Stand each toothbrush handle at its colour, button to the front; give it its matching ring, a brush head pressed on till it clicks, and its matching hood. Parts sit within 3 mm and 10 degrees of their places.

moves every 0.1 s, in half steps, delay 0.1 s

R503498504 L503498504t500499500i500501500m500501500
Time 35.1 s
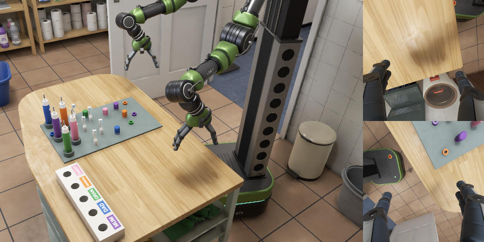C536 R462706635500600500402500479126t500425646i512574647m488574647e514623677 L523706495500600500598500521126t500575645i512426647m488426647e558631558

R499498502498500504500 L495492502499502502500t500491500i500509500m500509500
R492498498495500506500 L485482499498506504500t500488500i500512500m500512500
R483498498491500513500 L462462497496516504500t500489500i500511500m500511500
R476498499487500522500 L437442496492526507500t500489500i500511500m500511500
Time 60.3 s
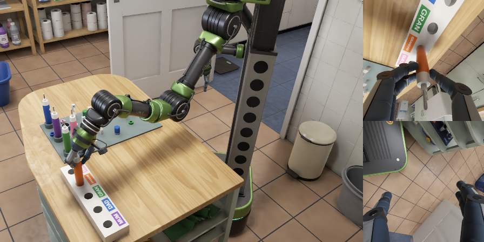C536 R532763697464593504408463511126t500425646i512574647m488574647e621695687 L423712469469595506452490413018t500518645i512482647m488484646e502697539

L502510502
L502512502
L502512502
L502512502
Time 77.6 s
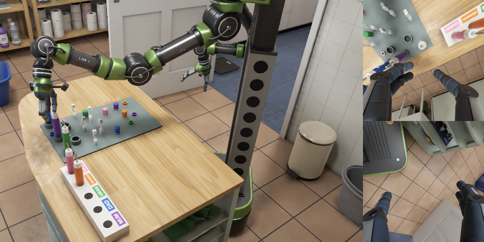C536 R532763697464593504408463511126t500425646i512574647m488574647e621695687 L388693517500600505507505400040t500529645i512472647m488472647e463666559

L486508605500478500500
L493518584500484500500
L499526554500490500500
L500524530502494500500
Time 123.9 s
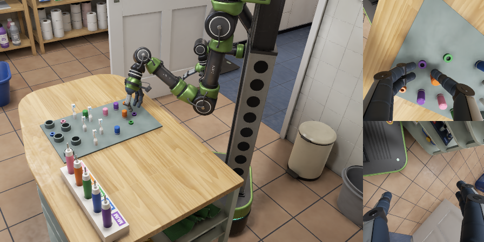C536 R532763697464593504408463511126t500425646i512574647m488574647e621695687 L457735588500600500455501411026t500522645i512478647m488478646e539720586

L500546500t500497499i500503499m500502499
L500544500t500501500i500501500m500501500
L500534498
L500522500m500500501
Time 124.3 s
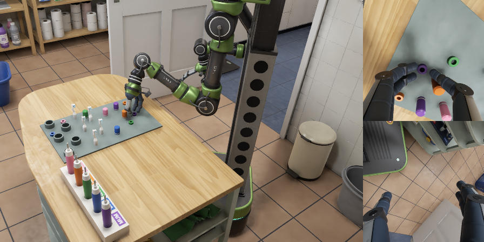C536 R532763697464593504408463511126t500425646i512574647m488574647e621695687 L457742588500600500455501411025t500522645i512480646m488479646e542720585

L500512500i500499500
hold
Lt500497500i500503500m500503500
Li500504500m500504500
hold
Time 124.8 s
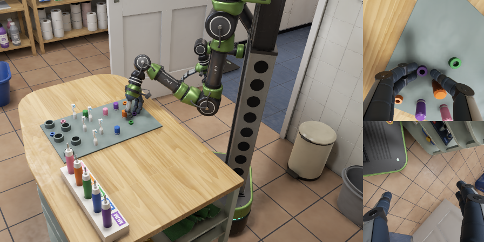C536 R532763697464593504408463511126t500425646i512574647m488574647e621695687 L457742588500600500455500411023t500521645i512481646m488481646e542720585

Lt500496500i500504500m500504500
Li500504500m500504500
Lm500504500
Lt500496500i500504500m500504500
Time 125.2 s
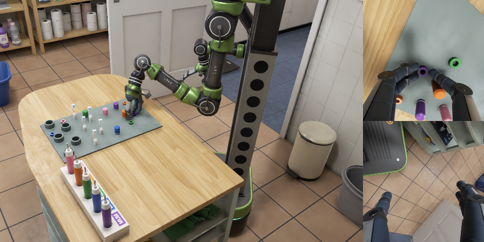C536 R532763697464593504408463511126t500425646i512574647m488574647e621695687 L457742588500600500455500411018t500519645i512485646m488484646e542720585

Li500504500m500504500
Lt500501500i500504500m500504500
Lt500499500i500501500m500501500
Lt500495499i500502499m500502499
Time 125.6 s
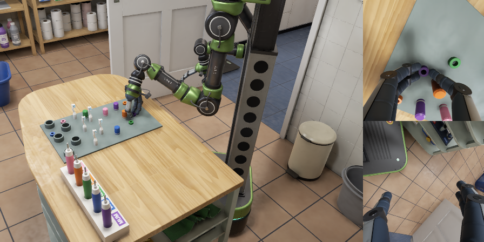C536 R532763697464593504408463511126t500425646i512574647m488574647e621695687 L457742588500600500455500411016t500520645i512488646m488487647e542720585

Lt500493498m500502499
Li500503499m500503499
hold
hold
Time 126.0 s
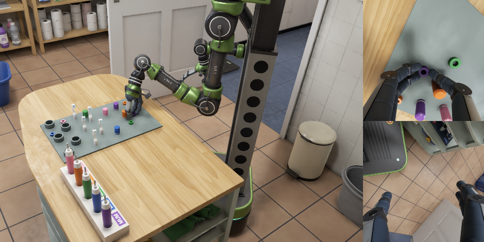C536 R532763697464593504408463511126t500425646i512574647m488574647e621695687 L457742588500600500455500411014t500518645i512488646m488487646e542720585

L500490498
L501474490
L499452464
L499440433500498500500m500504499
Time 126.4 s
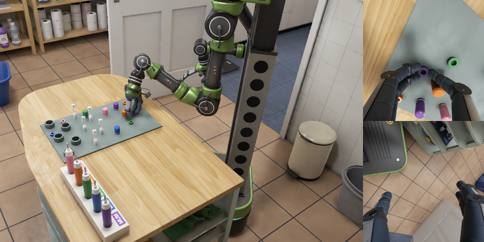C536 R532763697464593504408463511126t500425646i512574647m488574647e621696687 L457737585500600501455500411014t500518645i512487646m488486647e541720585

L499436403500496500500
L499438383500494500500
L499442373500494500500t500496499m500505498
L499448367498494500500
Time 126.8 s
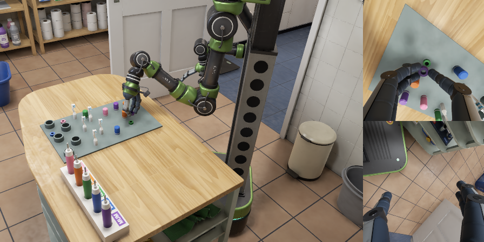C536 R532763697464593504408463511126t500425646i512574647m488574647e621695687 L457728568500600501457501410014t500518645i512487646m488487647e536720585

L497450367498494500500
L500452365498494500500
L500454365498494500500
L500454365498492500500
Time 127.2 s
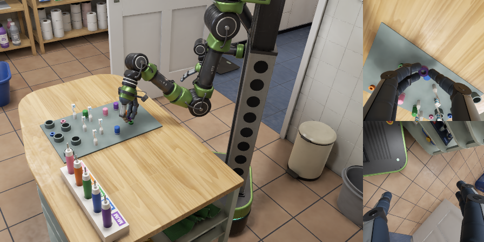C536 R532763697464593504408463511126t500425646i512574647m488574647e621695687 L456720545500600501460501408014t500518645i512487646m488487646e527718580

L498456365
L498456365498492502500
L498458365498494502500
L500460363498494502500
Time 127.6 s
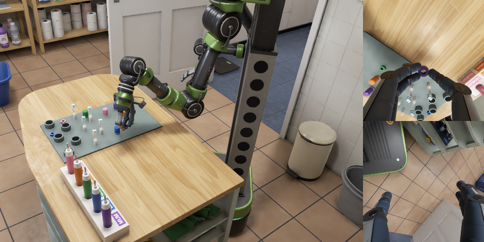C536 R532763697464593504408463511126t500425646i512574647m488574647e621695687 L456713522500600501464501407014t500518645i512487646m488487646e518715570

L500460363498494500500
L500462363498494500500
L500462365500492500500
L500462365
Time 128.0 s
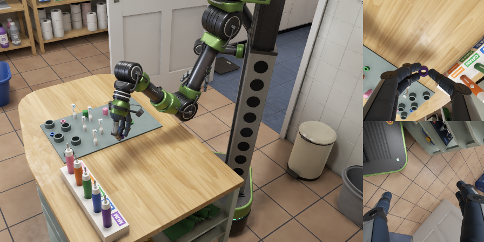C536 R532763697464593504408463511126t500425646i512574647m488574647e621695687 L455707499500600501467501406014t500518645i512487646m488487646e510709556

L500462363498492502500
L500464363
L498466363498492502500
L498466363
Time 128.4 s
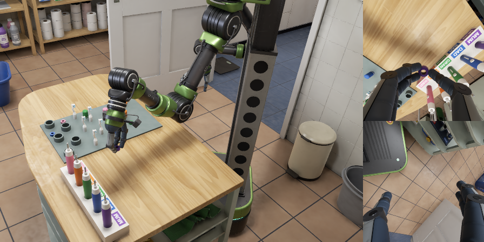C536 R532763697464593504408463511126t500425646i512574647m488574647e621695687 L455701476500600501471501404014t500518645i512487646m488487646e505700541

L498468363498492500500
L500470363
L500474363498492502500
L500476365498494502500
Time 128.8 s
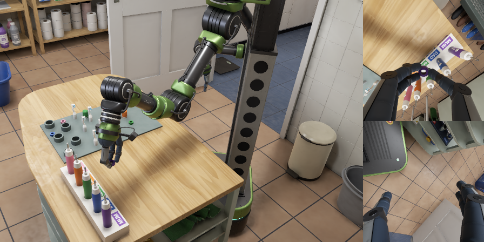C536 R532763697464593504408463511126t500425646i512574647m488574647e621695687 L454696449500600501475501403014t500518645i512487646m488487646e502687527

L499484371498494502500
L499492385498494502500
L499504413
L498514441
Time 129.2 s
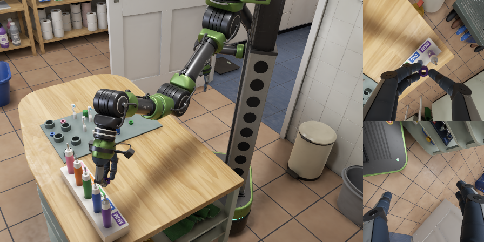C536 R532763697464593504408463511126t500425646i512574647m488574647e621695687 L454695430500600501478501402014t500518645i512487646m488487646e501672515

L498518471
L499514490
hold
L502502502
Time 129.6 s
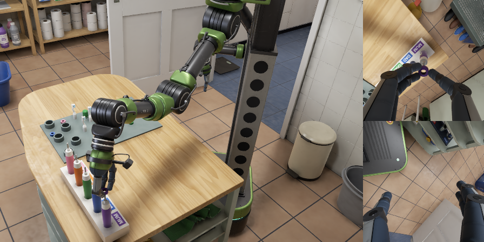C536 R532763697464593504408463511126t500425646i512574647m488574647e621695687 L454698427499600501478500402014t500518645i512487646m488487646e501670514

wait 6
L501496504
hold
hold
hold
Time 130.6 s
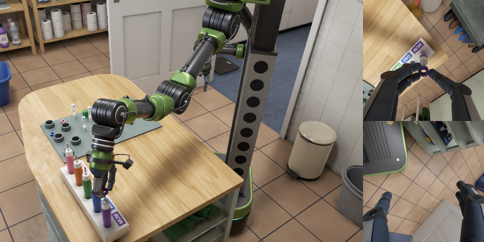C536 R532763697464593504408463511126t500425646i512574647m488574647e621695687 L454698428499600500478500402014t500518645i512487646m488487646e501671514

Li500504498m500504499
hold
hold
hold
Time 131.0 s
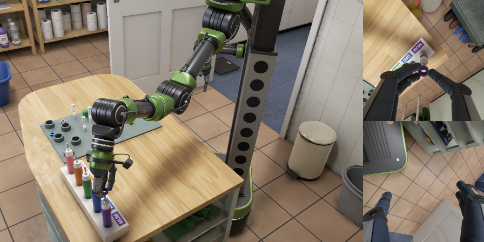C536 R532763697464593504408463511126t500425646i512574647m488574647e621695687 L454698428499600500478500402014t500518645i512488646m488487647e501671514

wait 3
L504500501
L504504501502500500500
L504508501
L502510500
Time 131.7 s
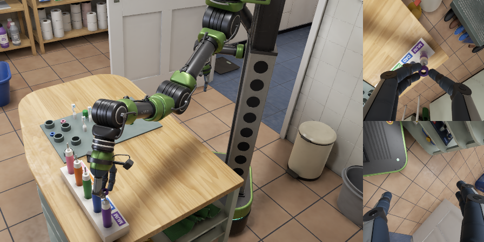C536 R532763697464593504408463511126t500425646i512574647m488574647e621695687 L454699428499600501478501402014t500518645i512488646m488487647e501670514

L502510500
L502510502
L502510502
L502512502
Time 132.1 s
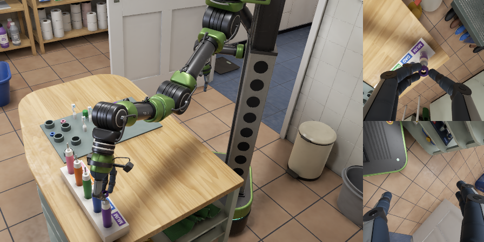C536 R532763697464593504408463511126t500425646i512574647m488574647e621695687 L454701427499600501478501402014t500518645i512488646m488487647e501671514

L502512502
L502512502
L502510502
L502510502
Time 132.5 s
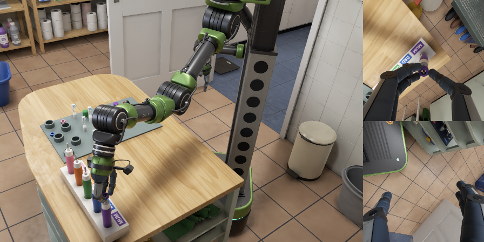C536 R532763697464593504408463511126t500425646i512574647m488574647e621695687 L454703427499600501478501402014t500518645i512488646m488487647e502672515

L502510502
L502510502
L502510502
L502510502
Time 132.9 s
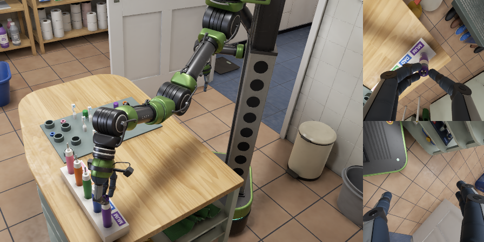C536 R532763697464593504408463511126t500425646i512574647m488574647e621695687 L454705427499600501478501402014t500518645i512488646m488487647e502673515

L502510502
L502510502
L502510502
L502508502
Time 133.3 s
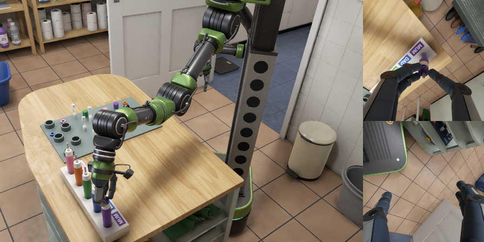C536 R532763697464593504408463511126t500425646i512574647m488574647e621695687 L454708427499600501478501402014t500518645i512488646m488487647e502673515

hold
hold
hold
Lt500497499i500502499m500504498
Lt500499500i500501500m500501500
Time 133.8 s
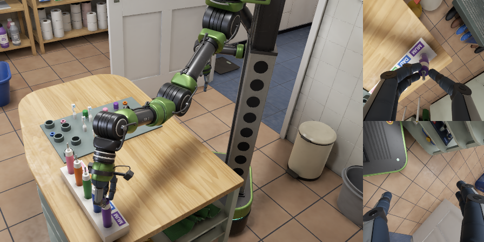C536 R532763697464593504408463511126t500425646i512574647m488574647e621695687 L454708427499600501478501402014t500518645i512488646m488487647e502674515

Lt500501500i500499500m500499500
Lt500502500i500498500m500498500
Lt500503500i500497500m500497500
Lt500504500i500496500m500496500
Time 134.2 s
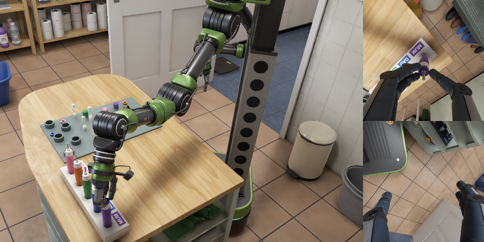C536 R532763697464593504408463511126t500425646i512574647m488574647e621695687 L454708427499600501478501402018t500521645i512486646m488485647e502674515

Lt500502500i500494500m500494500
Li500495500m500495500
Lt500501500i500494500m500495500
hold
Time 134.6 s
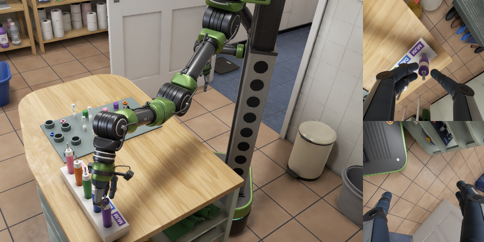C536 R532763697464593504408463511126t500425646i512574647m488574647e621695687 L454708427499600501478501402026t500523645i512480646m488479647e502674515

L502496502
L502484502
L502468502
L500438512
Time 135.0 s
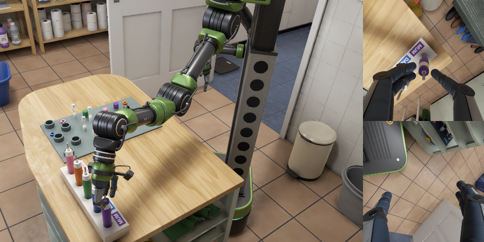C536 R532763697464593504408463511126t500425646i512574647m488574647e621695687 L454707428499600501478501402029t500524645i512477646m488477647e502673515

L502412529
L502402559500502500500
L503408587500506500500
L503430613500508500500
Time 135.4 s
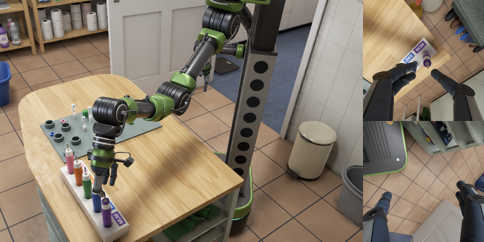C536 R532763697464593504408463511126t500425646i512574647m488574647e621695687 L454694433499600501478501402030t500524645i512477646m488477647e501674517

L503452630500508500500
L502476637500508498500
L503494642502508498500
L503506642502508498500
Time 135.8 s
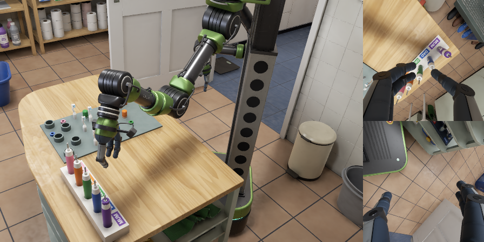C536 R532763697464593504408463511126t500425646i512574647m488574647e621695687 L454686457499600500473500404030t500524645i512477646m488477647e500685527

L503514642502508498500
L503522642502510498500
L503528642502510498500
L504532640502510500500
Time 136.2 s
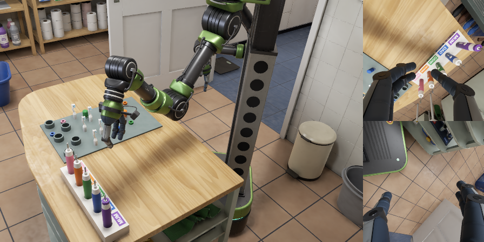C536 R532763697464593504408463511126t500425646i512574647m488574647e621695687 L455689480499600500468500405030t500524645i512477646m488477647e501696539

L502536639502508500500
L502538637502508500500
L502542635500508498500
L504544634500508498500
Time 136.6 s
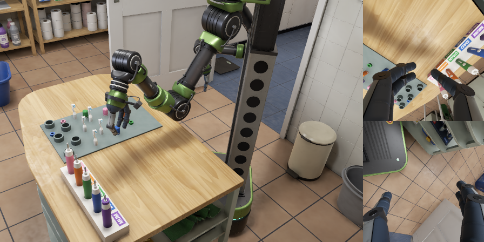C536 R532763697464593504408463511126t500425646i512574647m488574647e621695687 L455695500499600500464500407030t500524645i512477646m488477647e505706554

L504546634500508498500
L505548632502508500500
L503550632502508500500
L503554630502508500500
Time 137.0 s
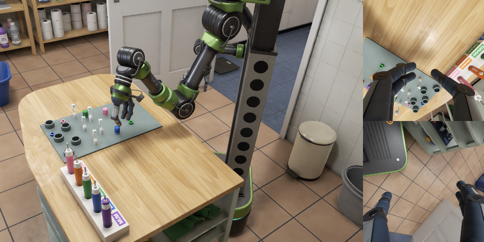C536 R532763697464593504408463511126t500425646i512574647m488574647e621695687 L455703523500600500459500409030t500524645i512477646m488477647e512713568

L503556630500508498500
L503558628500508498500
L502562625500508500500
L502564623502508500500
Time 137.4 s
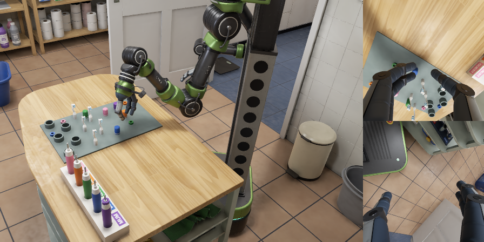C536 R532763697464593504408463511126t500425646i512574647m488574647e621695687 L455714547500600500455500411030t500524645i512477646m488477647e523717579

L502568619502508500500
L504566607502506500500
L504564591502506500500
L501556567
